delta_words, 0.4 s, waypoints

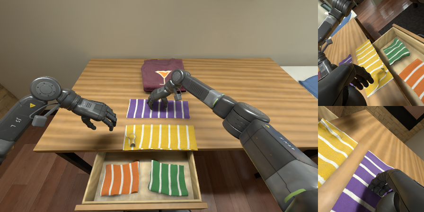R -3 555 468, 1 100 0, -100 1 2, 53, tips 15 12 125, 21 80 126, 4 81 126, -12 81 122, -27 83 110. L -227 452 276, -1 100 0, -100 -1 0, 53, tips 15 -12 124, 21 -81 125, 4 -81 125, -12 -82 122, -28 -83 109. Base. Head 0 46. Camera 1375, 0 76 65, 100 0 0

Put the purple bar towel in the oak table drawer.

R down 6 tipaway 0 close 1t501501499i500500500m500500500r500500500l500500500 L left 5 away 8 tipaway 0 open 1t500500500i500500500m500500500r500500500l500500500 B500500500
